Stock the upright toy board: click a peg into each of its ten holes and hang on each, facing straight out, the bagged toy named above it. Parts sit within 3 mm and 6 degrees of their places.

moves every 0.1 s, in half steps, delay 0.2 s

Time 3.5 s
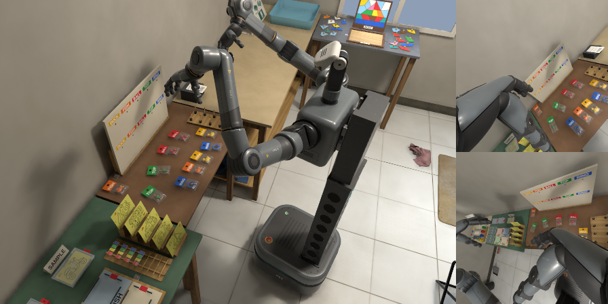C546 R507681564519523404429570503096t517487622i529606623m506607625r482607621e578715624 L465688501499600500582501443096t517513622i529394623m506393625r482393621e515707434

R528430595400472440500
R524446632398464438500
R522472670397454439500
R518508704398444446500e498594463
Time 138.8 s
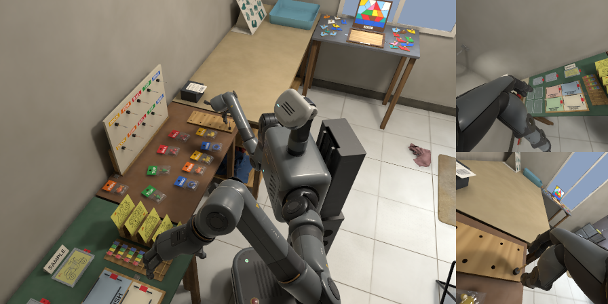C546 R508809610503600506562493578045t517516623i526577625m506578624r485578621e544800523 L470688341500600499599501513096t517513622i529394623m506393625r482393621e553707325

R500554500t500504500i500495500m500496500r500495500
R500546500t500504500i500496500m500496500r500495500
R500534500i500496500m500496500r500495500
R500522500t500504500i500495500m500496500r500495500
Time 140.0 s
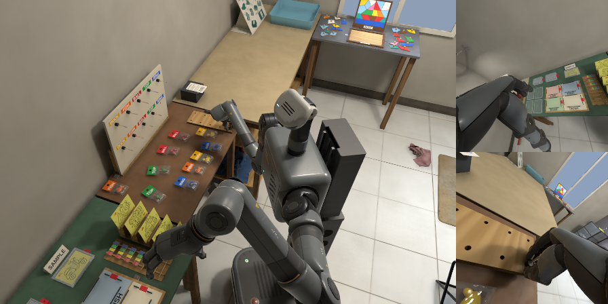C546 R508825611503600506562493578016t517529624i525561625m506564624r486561621e545801518 L470688341500600500599500513096t517513622i529394623m506393625r482393621e553707325

Rt500502500m500496500r501494500
Rt500499500m500496501
Rt500499500m500495501
Rt501505499i500497499m500500499r500501500
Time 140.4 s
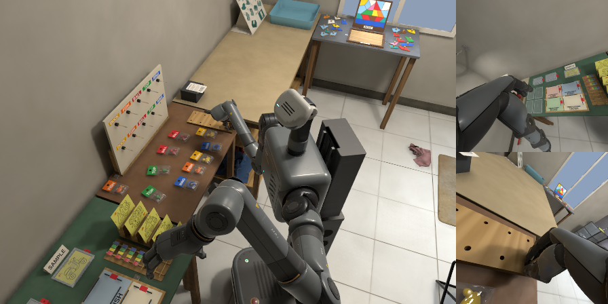C546 R508825611503600506562493578010t517532624i525559625m506559624r487554621e545801518 L470688341500600499599501513096t517513622i529394623m506393625r482393621e553707325

Rt501510497i500494498m500500498
R500500500t501512497m500500498
R500490500t501510497i499494498m500498499
R502476499t501508498m500497499
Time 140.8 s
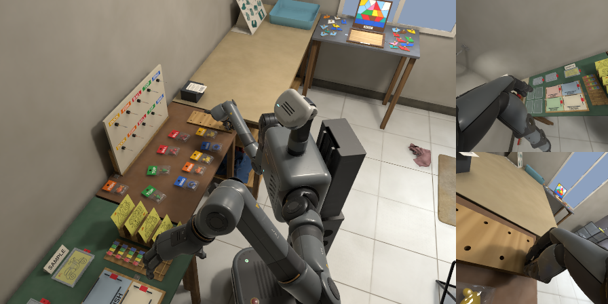C546 R508825611503600506562493578009t517533624i525559625m506558624r487553621e545801518 L470688341500600499599501513096t517513622i529394623m506393625r482393621e553707325

R504450499
R503430497504500502500
R482436497518502509500
R456454497531506516500
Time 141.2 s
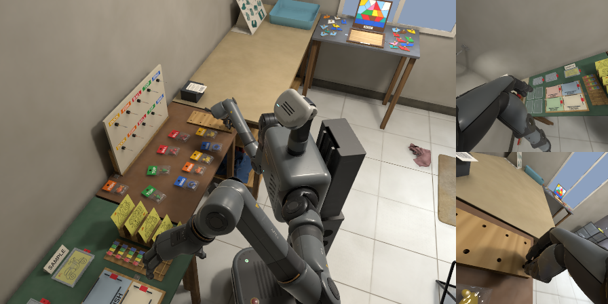C546 R508819610503600506562493578008t516534623i525559625m506558624r487553621e545801519 L470688341500600499599500513096t517513622i529394623m506393625r482393621e553707325

R438470499542508520500t502510498i499493498
R430482503547508524500t501508498
R426488503547506526500t502510497e497504471
R426490503545502530500t502511497i499492498m500497499e512502490
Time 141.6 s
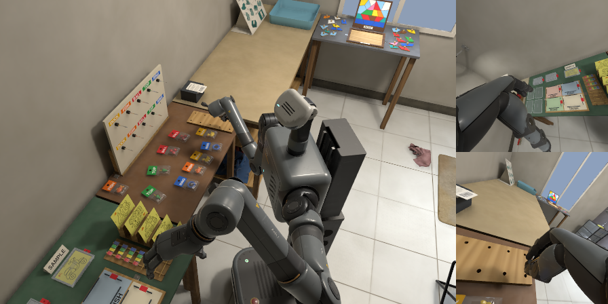C546 R500808611494596527566484573008t516534623i525558625m506558624r487553621e543801516 L470688341500600499599501513096t517513622i529394623m506393625r482393621e553707325

R423490503543496534500t502510497i499493498e533500515
R424490505542492536500t502511497i499492497e541496539
R424490508539490538500t501509497e536492548
R424492508536486541500t502511497e526490551
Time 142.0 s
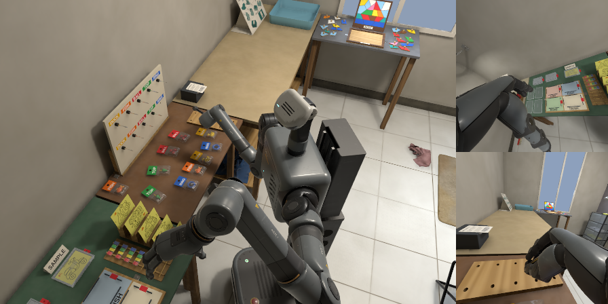C546 R482804613475578557572476565007t516535623i525558625m506558625r487553621e545801514 L470689341500600500599500513096t517513622i529394623m506393625r482393621e553707325

R421490507531480542500t502512496i499491497e518490545
R422490509527476543500i499492497e503492529
R421488510522474544500e491494518
R419488511520470543500
